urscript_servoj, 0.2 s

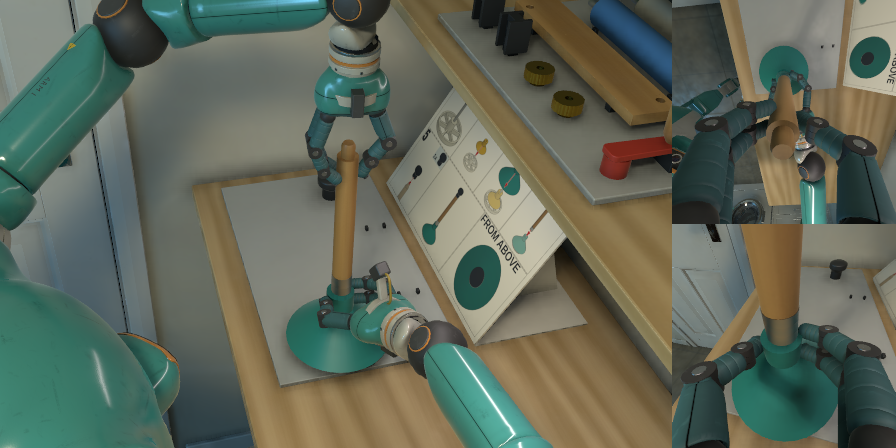R joints 84 56 -77 105 125 -17 42, 491 52 100, 15 90 -41, 99 -16 0, 31, tips 0 -26 144, 12 22 146, -12 21 146. L joints 128 44 -75 74 114 -106 -150, 492 58 322, 0 1 -100, 86 -52 0, 18, tips 0 19 145, 12 -16 146, -12 -17 146. Torso joints 454. Base. Camera -92 -597 944, 51 59 -63, 77 -63 3
servoj([1.4682, 0.9823, -1.3513, 1.8325, 2.1825, -0.2982, 0.7256]) # right
rq_move(192) # right
set_thumb([0.000, -0.026, 0.144]) # right
set_index([0.012, 0.022, 0.146]) # right
set_middle([-0.012, 0.021, 0.146]) # right
servoj([2.2354, 0.7733, -1.3040, 1.2868, 1.9840, -1.8491, -2.6124]) # left
rq_move(219) # left
set_thumb([0.000, 0.019, 0.145]) # left
set_index([0.012, -0.016, 0.146]) # left
set_middle([-0.012, -0.017, 0.146]) # left
set_torso([0.454])
set_base([0.000, 0.000, 0.0000])

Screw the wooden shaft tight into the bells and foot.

servoj([1.4683, 0.9798, -1.3567, 1.8306, 2.1802, -0.3011, 0.7261]) # right
rq_move(222) # right
set_thumb([0.000, -0.001, 0.135]) # right
set_index([0.012, -0.002, 0.137]) # right
set_middle([-0.012, 0.000, 0.138]) # right
servoj([2.2363, 0.7733, -1.3029, 1.2865, 1.9849, -1.8514, -2.6105]) # left
rq_move(214) # left
set_thumb([0.000, 0.021, 0.145]) # left
set_index([0.012, -0.018, 0.146]) # left
set_middle([-0.012, -0.019, 0.146]) # left
